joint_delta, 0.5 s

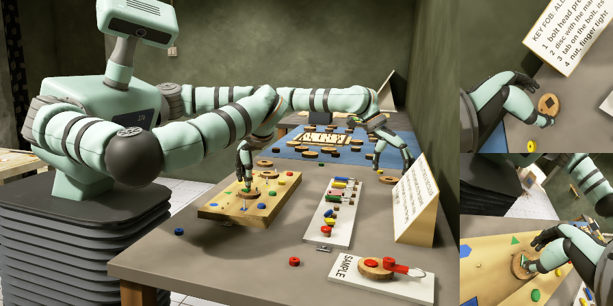R joints 96 48 -56 96 146 -97 -26, 496 -31 852, 0 -1 -100, -55 83 -1, 31, tips 12 17 105, 20 61 105, 5 61 105. L joints 104 46 -70 37 105 -65 21, 810 255 838, 0 0 -100, -98 19 0, 61, tips 12 -3 104, 20 -76 105, 5 -76 105. Torso joints 91. Base. Camera 776 -846 1118, -35 91 -23, 93 37 1

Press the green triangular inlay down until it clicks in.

R507483497506487513516501t500500500i500500500m500500500 L500500500500500500500501t500500500i500500500m500500500 B500500500
